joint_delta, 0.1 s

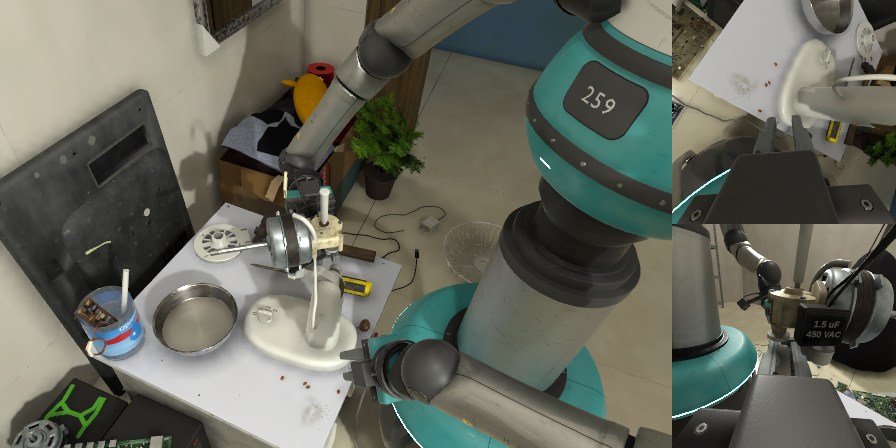R joints 8 49 -57 47 -17 89 32, 225 -213 211, 14 99 -6, 99 -14 0, 15. L joints 12 24 -68 91 33 -41 50, 238 -75 106, 12 -56 -82, -13 -83 54, 20. Torso joints 13. Camera 431 223 752, -32 -64 -70, -92 40 6

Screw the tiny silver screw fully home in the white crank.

R399532552597585406464500
